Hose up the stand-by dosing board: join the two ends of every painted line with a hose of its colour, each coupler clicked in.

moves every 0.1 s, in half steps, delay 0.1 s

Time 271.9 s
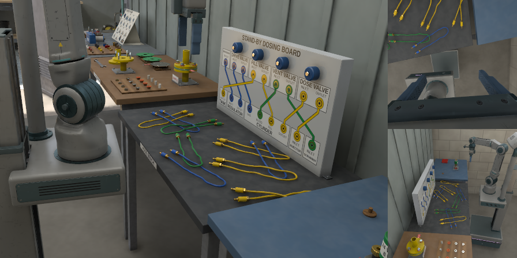C522 R499542492501600500529500404110e412490509

hold
B500500502
B498500505
B496500512
B494500519
B493500526
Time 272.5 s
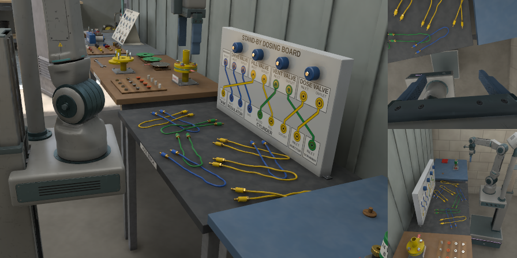C522 R498542492501600500531500405110e412490509

B491500531
B489500536
B488500542
B486499547
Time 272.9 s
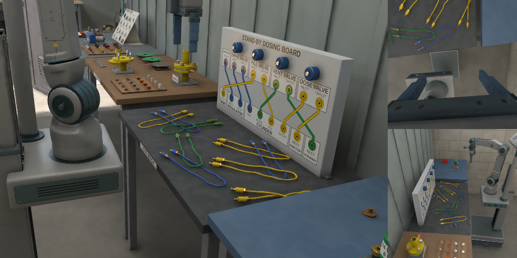C522 R495542500501600500539500408110e406490508

R500500502 B484499553
B482499557
B481499561
B480499566
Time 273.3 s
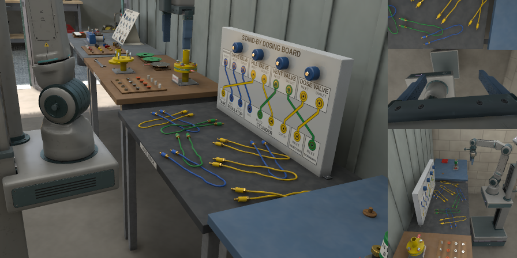C522 R489542509501600500551500414110e401490506

B479498571
B478498576
B477498579
R500500500 B476498580
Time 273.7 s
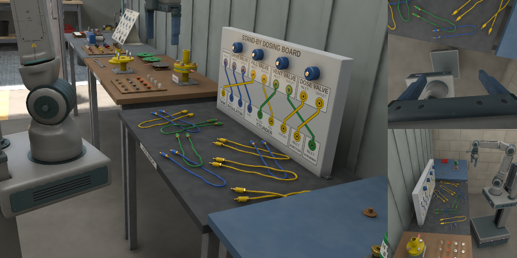C522 R478542521501600500567500425110e392490501

B475498584
B474498587
B473497589
R500500500 B472497590
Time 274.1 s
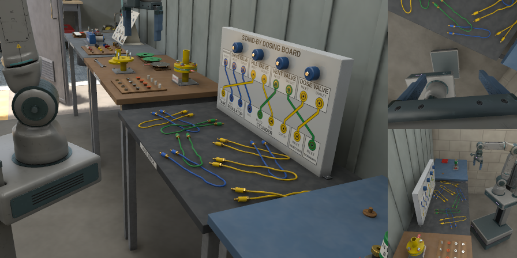C522 R462542533501600500582500443110e383490494

B472497591
B472497590
B472497591
B472497592
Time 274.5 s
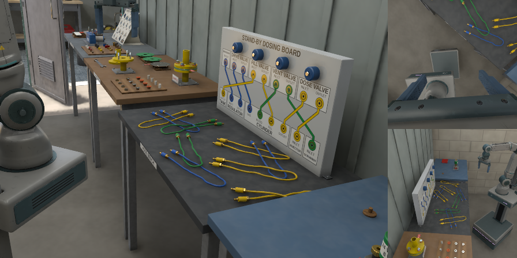C522 R441542541501600500594500466110e375490483

B472497591
B473497591
B473497589
B473497588
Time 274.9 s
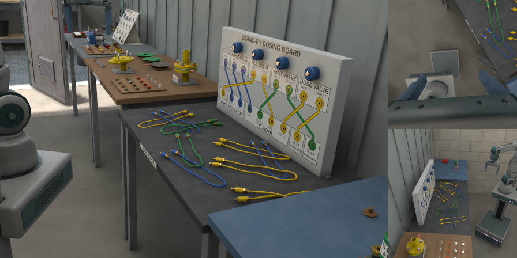C522 R417542543501600501600500494110e370490467

B474497586
B475497584
B476497581
B476497578
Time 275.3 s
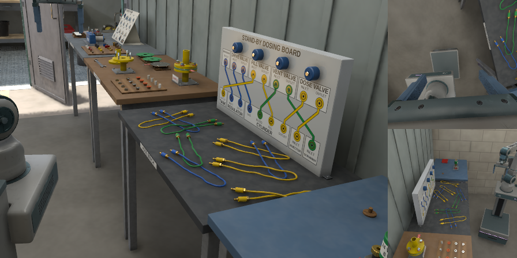C522 R399542540500600501599500516110e369490458

B477498574
B478498571
B480498567
B481498564
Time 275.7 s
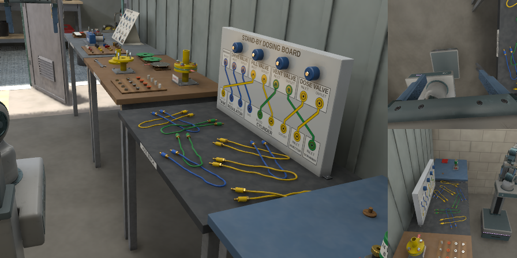C522 R380542533500600501592500539110e371490444

B483498559
B484498554
B486498549
B487498544
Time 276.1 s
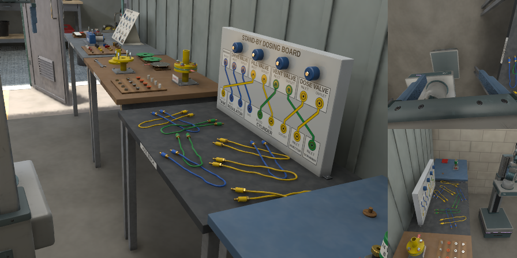C522 R370542526500600501586500552110e374490438

R502500500 B489498538
B491498532
B493498526
R500500502 B494498521
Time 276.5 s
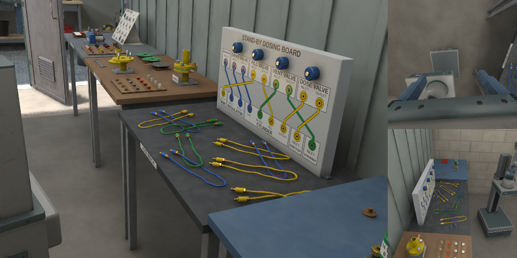C522 R363542520500600501579500561110e376490433

B496498516
B498499510
R500500502 B500499504
B502499499
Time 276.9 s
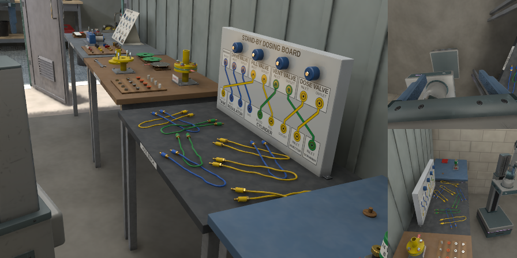C522 R360542517500600501577500564110e377490431

B505499492
B508498485
B511498478
B514498473
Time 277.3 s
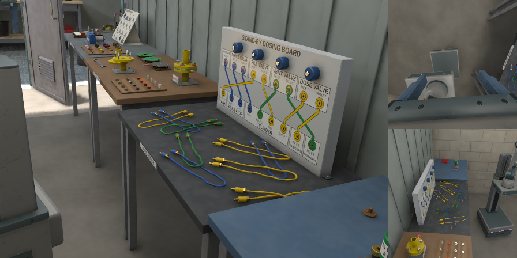C522 R362542519500600501578500562110e376490433

B516498468
B519498463
R502500500 B522498457
B525498451
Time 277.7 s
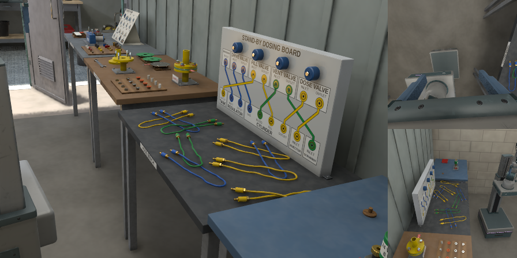C522 R367542527500600501584500554110e373490439

B527498448
B529498444
B531497439
R500500502 B533497434
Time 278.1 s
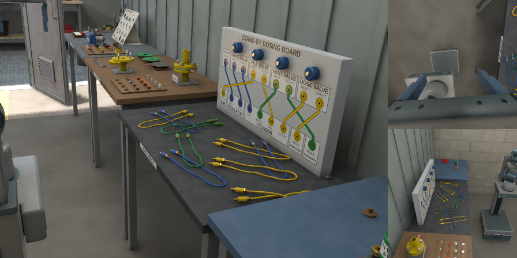C522 R377542538500600501592500539110e368490450

B535497430
B536497428
B537497424
B539497420
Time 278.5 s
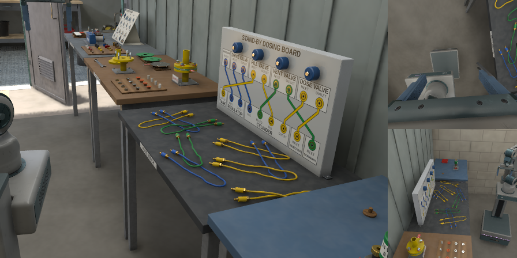C522 R394542551500600501599500516110e364490470

R502500500 B540497418
B541497415
B541496413
B541496412
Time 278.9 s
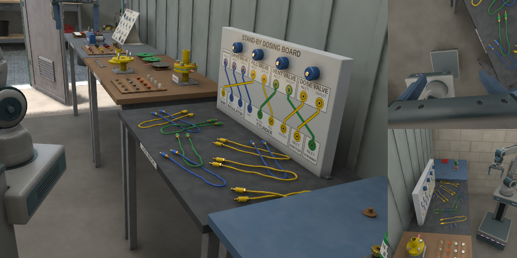C522 R412542559500600501600500495110e365490484

B541496412
B541496414
B541496414
B541497415
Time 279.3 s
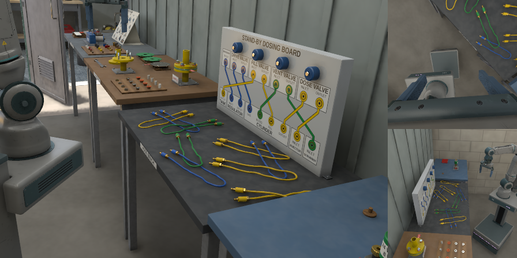C522 R435542562501600500595500469110e370490502

B540497418
B539497419
B537497420
B536497424
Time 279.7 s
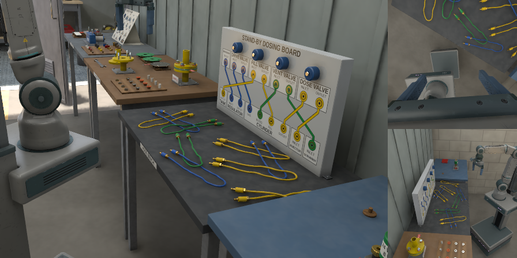C522 R457542561501600500585500447110e379490518

B535497428
B533498431
B531498436
B528498441
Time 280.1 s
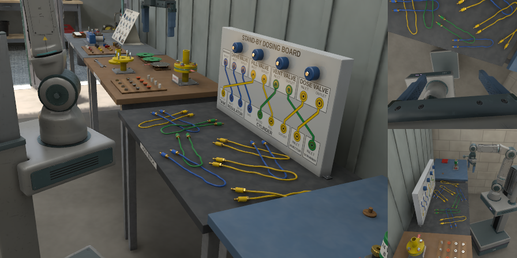C522 R475542554501600500571500429110e391490530

B526498445
B524499451
B522499456
B519499461
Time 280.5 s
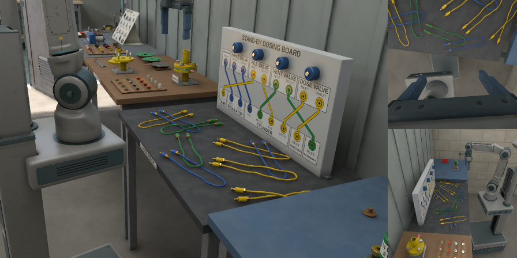C522 R488542547501600500558500418110e401490537

B516499465
R498500500 B513499472
B511499478
B508500483
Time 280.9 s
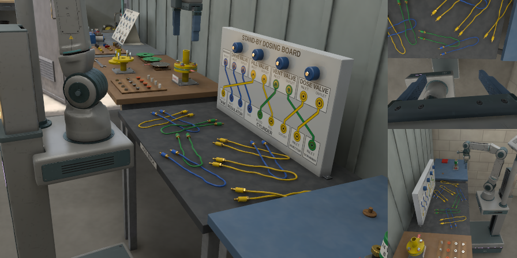C522 R496542541501600500549500413110e408490541

R500500502 B505500488
hold
hold
hold
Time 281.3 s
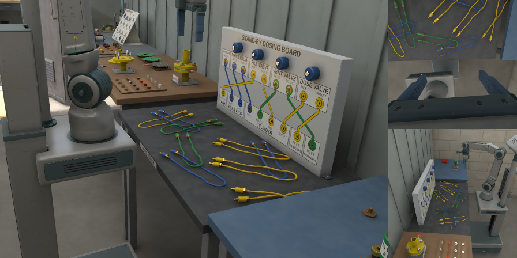C522 R498542540501600500547500411110e410490542

hold
hold
hold
hold
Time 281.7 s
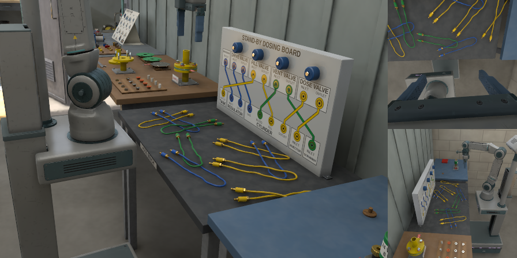C522 R498542540501600500546500411110e410490542

hold
hold
R500506500e500506500
R500518500e500518500
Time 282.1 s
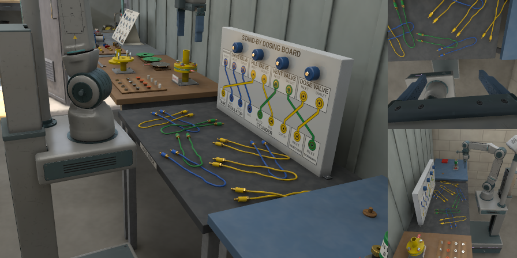C522 R498542540501600500546500411110e410490542

R500530500e500532500
R500542500e500542500
R500550500e500546500
R500558500e500546500
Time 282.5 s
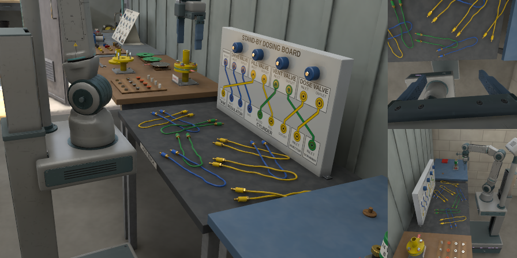C522 R498549540501600500546500411110e410495542

R500552500e500544500
R500546500e500544500
R500542500e500544500
R500542500e500544500
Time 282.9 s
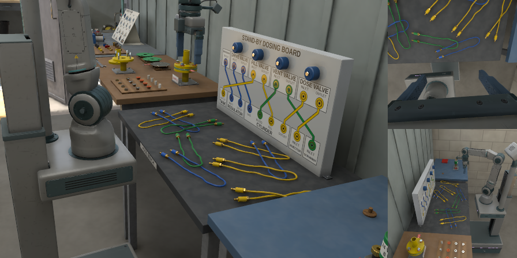C522 R498560540501600500546500411110e410504542

R500542500e500544500
R500544500e500544500
R500542500e500544500
R500542500e500544500
